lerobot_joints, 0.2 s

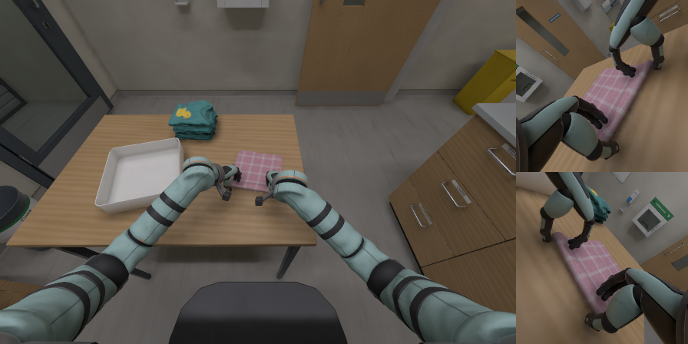R joints 26 14 -37 105 30 -94 67, 467 -43 837, 4 4 -100, 99 16 5, 32, tips 13 17 104, 18 62 105, 3 62 105. L joints 27 22 -29 102 47 -81 37, 489 86 837, 3 -5 -100, -88 48 -5, 32, tips 12 -17 104, 18 -62 106, 3 -62 105. Torso joints 281. Base. Head 0 48. Camera 116 0 1401, 60 0 -80, 0 -100 0
{"right_j1.pos": 26.4, "right_j2.pos": 13.6, "right_j3.pos": -36.6, "right_j4.pos": 104.6, "right_j5.pos": 29.8, "right_j6.pos": -94.4, "right_j7.pos": 67.3, "right_grip.pos": 40, "right_thumb_x.pos": 12.6, "right_thumb_y.pos": 17.3, "right_thumb_z.pos": 104.1, "right_index_x.pos": 17.7, "right_index_y.pos": 61.9, "right_index_z.pos": 105.1, "right_middle_x.pos": 3.3, "right_middle_y.pos": 61.9, "right_middle_z.pos": 105.1, "left_j1.pos": 27.2, "left_j2.pos": 22.0, "left_j3.pos": -29.4, "left_j4.pos": 102.0, "left_j5.pos": 47.0, "left_j6.pos": -81.4, "left_j7.pos": 37.0, "left_grip.pos": 40, "left_thumb_x.pos": 12.4, "left_thumb_y.pos": -16.9, "left_thumb_z.pos": 104.4, "left_index_x.pos": 17.8, "left_index_y.pos": -61.6, "left_index_z.pos": 105.7, "left_middle_x.pos": 3.0, "left_middle_y.pos": -61.7, "left_middle_z.pos": 105.0, "t1.pos": 281.3, "forward.pos": 0.0, "left.pos": 0.0, "turn_left.pos": 0.0, "pan.pos": 0.1, "tilt.pos": 47.9}

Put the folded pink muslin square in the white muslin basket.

{"right_j1.pos": 26.3, "right_j2.pos": 13.8, "right_j3.pos": -36.8, "right_j4.pos": 104.2, "right_j5.pos": 29.3, "right_j6.pos": -93.5, "right_j7.pos": 67.1, "right_grip.pos": 40, "right_thumb_x.pos": 12.7, "right_thumb_y.pos": 17.1, "right_thumb_z.pos": 104.1, "right_index_x.pos": 17.7, "right_index_y.pos": 61.9, "right_index_z.pos": 105.1, "right_middle_x.pos": 3.3, "right_middle_y.pos": 62.0, "right_middle_z.pos": 105.0, "left_j1.pos": 27.0, "left_j2.pos": 22.0, "left_j3.pos": -29.6, "left_j4.pos": 101.4, "left_j5.pos": 46.6, "left_j6.pos": -80.5, "left_j7.pos": 36.6, "left_grip.pos": 40, "left_thumb_x.pos": 12.5, "left_thumb_y.pos": -16.7, "left_thumb_z.pos": 104.5, "left_index_x.pos": 17.8, "left_index_y.pos": -61.7, "left_index_z.pos": 105.7, "left_middle_x.pos": 3.0, "left_middle_y.pos": -61.8, "left_middle_z.pos": 105.0, "t1.pos": 281.3, "forward.pos": 0.2, "left.pos": 0.0, "turn_left.pos": 0.0, "pan.pos": 0.1, "tilt.pos": 47.9}
